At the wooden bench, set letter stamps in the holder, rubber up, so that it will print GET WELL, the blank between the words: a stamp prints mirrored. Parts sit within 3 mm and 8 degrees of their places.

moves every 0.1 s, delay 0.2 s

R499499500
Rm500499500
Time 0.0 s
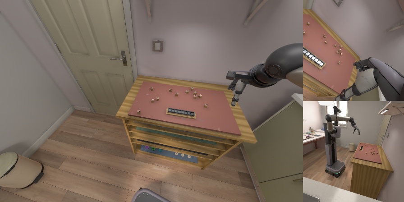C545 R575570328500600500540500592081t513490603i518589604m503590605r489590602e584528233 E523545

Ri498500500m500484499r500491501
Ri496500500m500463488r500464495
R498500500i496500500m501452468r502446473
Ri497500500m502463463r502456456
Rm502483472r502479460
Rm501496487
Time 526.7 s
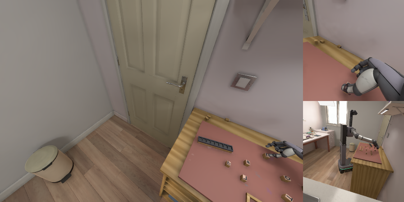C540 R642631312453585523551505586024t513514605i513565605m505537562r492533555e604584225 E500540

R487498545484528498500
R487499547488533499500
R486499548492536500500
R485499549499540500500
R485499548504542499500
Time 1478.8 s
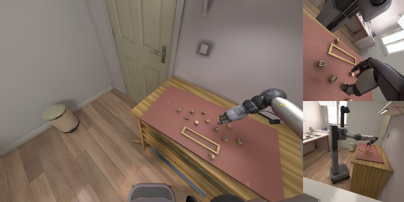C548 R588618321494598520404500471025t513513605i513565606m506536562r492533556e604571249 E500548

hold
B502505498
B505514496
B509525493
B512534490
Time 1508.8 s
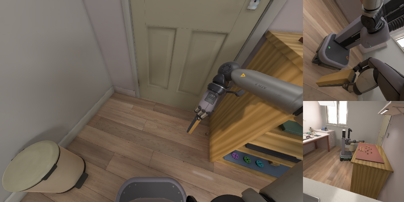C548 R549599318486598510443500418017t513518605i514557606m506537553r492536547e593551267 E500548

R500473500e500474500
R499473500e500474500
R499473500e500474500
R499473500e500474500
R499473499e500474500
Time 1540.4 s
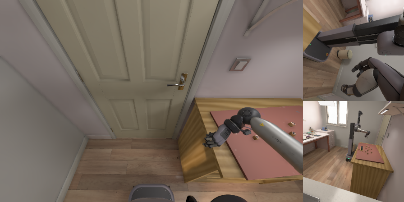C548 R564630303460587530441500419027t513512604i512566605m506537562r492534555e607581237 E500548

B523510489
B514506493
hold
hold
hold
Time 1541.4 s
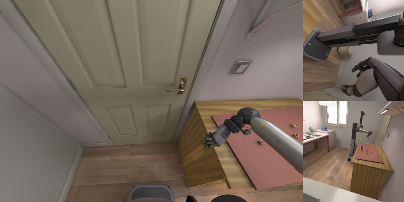C548 R564630303460587530441500419027t513512604i512566605m506537562r492534555e606581239 E500548

R497499502500497497500
R494498506499494493500
R490498510498489488500
R488499513497485483500
R486503515497481479500
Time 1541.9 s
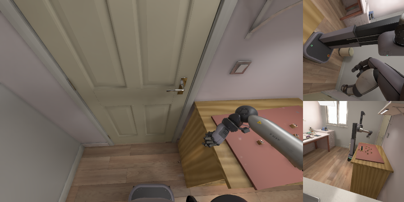C548 R563630304463589528445503417027t513512604i512566605m506537562r492534555e605578242 E500548

R485507516497479476500
R484514516497476474500
R484521515496475472500
R485529513496474471500
R486535511496473471500
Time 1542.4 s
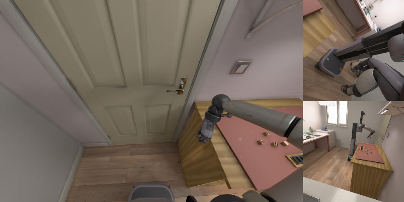C548 R559633310487598515474512404027t513512604i512566605m506537562r492534555e598560263 E500548

R488540509496474472500
R490544506497475474500
R493545504497478476500
R494543501498481479500
R496536500498485484500
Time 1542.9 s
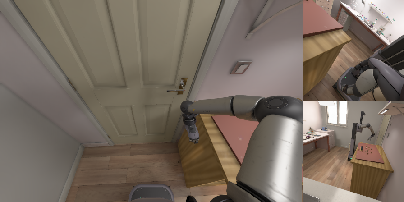C548 R556650314523597511515507401027t513512604i512566605m506537562r492534555e577556290 E500548

R497527500499489488500
R498515499
R499507499500497497500
hold
R499500499
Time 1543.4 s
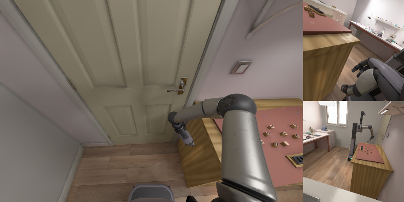C548 R555662315540591514533500406027t513512604i512566605m506537562r492534555e561565301 E500548

hold
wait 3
R500498499
hold
hold
hold
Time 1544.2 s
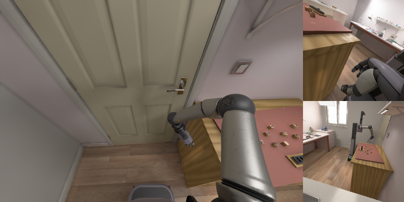C548 R555662315540591514534500406027t513512604i512566605m506537562r492534555e560565301 E500548

hold
Re507505498
R499500499e514512496
Re516513495
R500499499
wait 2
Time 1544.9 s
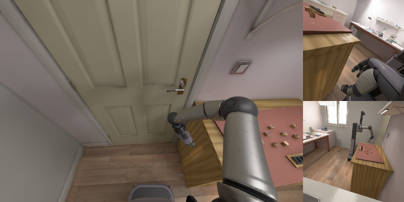C548 R555662314540591514534500406027t513512604i512566605m506537562r492534555e564568300 E500548

hold
hold
Re488491504
Re477483507
R498499500e469478508
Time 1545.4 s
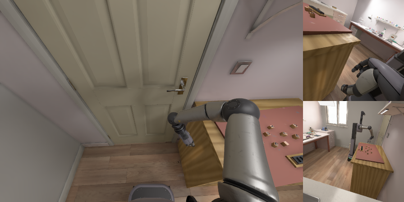C548 R555662314540591514534500406027t513512604i512566605m506537562r492534555e565569300 E500548

Re465480508
Re463479506
Re469484504
hold
hold
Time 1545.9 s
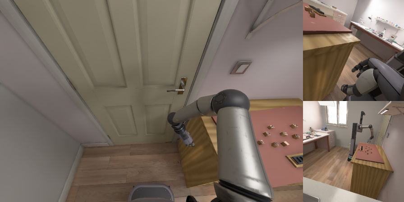C548 R555662314540591514534500406027t513512604i512566605m506537562r492534555e553561303 E500548

hold
hold
hold
hold
R500501499
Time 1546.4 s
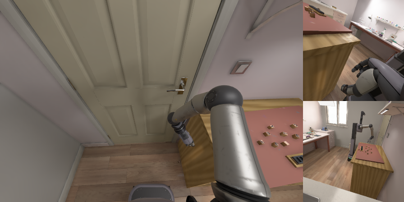C548 R555662314540591514534500406027t513512604i512566605m506537562r492534555e549559303 E500548

R500504499e499504500
R500508499e499509500
R499512499e499513500
R499517500e500518500
R499521500e500523500
R499526500e500527500
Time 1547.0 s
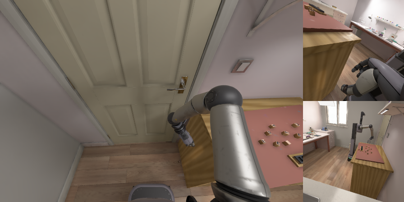C548 R555662314540591514534500406027t513512604i512566605m506537562r492534555e548558303 E500548

R499530499e500530501
R499531499e499531501
R499530499e499530501
R499528500e500529500
R499528499e500529500
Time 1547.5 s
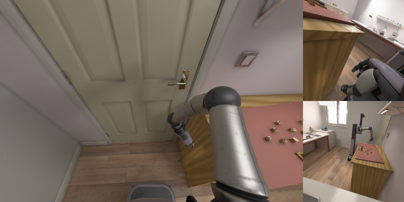C548 R555664314540591514534500406027t513512604i512566605m506537562r492534555e548559303 E500548

R500528499e500529500
R500528499e500528500
R499527500e500528500
R499527500e500529500
R499528500e500529500
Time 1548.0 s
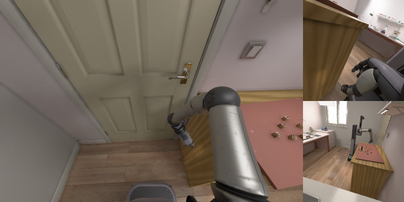C548 R555664314540591514534500406027t513512604i512566605m506537562r492534555e548559304 E500548

R500527499e500528500
R500527499e500528500
R499526499e500527500
R499525499e500527500
R499526500e500527500
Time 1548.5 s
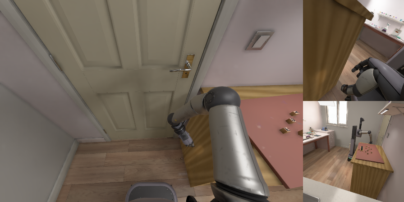C548 R555664314540591514534500406027t513512604i512566605m506537562r492534555e548559304 E500548

R499526500e500527500
R500527500e500528500
R499528499e500528500
R500528499e500529500
R499528499e500529500
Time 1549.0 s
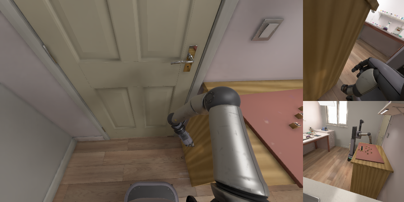C548 R555664314540591514534500406027t513512604i512566605m506537562r492534555e548559304 E500548

R499527499e500528500
R499526500e500527500
R500526500e500527500
R500526500e500527500
R500527499e500528500
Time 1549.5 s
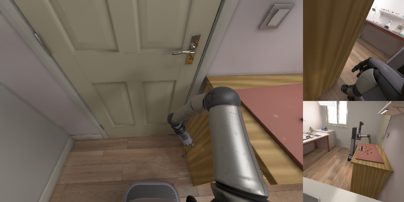C548 R555664314540591514534500406027t513512604i512566605m506537562r492534555e548559304 E500548

R499527499e500528500
R499527499e500528500
R499527500e500528500
R500526500e500528500
R500525500e501526499
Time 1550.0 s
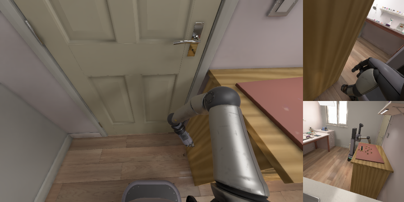C548 R555664314540591514534500406027t513512604i512566605m506537562r492534555e548559304 E500548

R500521500e501523499
R499517499e501519499
R499512500e500513499
R499508499e500509500
hold
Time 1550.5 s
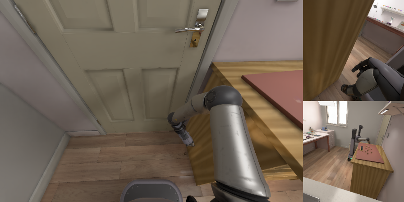C548 R555662314540591514534500406027t513512604i512566605m506537562r492534555e549558303 E500548

R500501499
hold
hold
R500501500
R499503500e500504500
R499507500e500508500
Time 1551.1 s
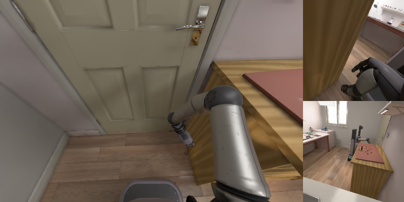C548 R555662314540591514534500406027t513512604i512566605m506537562r492534555e549559303 E500548

R499511500e500512500
R500515500e500516500
R500520500e500520500
R500524499e499525500
R499528499e499529501
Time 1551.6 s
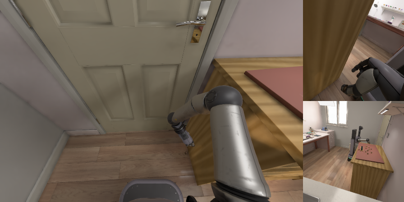C548 R555663314540591514534500406027t513512604i512566605m506537562r492534555e549558303 E500548

R499531499e499531501
R500530500e499531501
R500529500e500530501
R500526500e500526500
R499525500e500526500
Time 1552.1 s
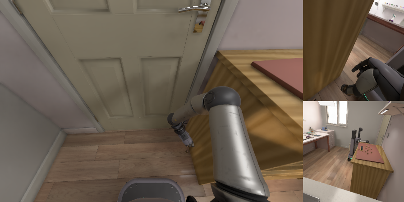C548 R555664314540591514534500406027t513512604i512566605m506537562r492534555e548559304 E500548

R499525499e500526500
R499524499e500525500
R500524500e500525500
R500525500e500526500
R500525500e500526500
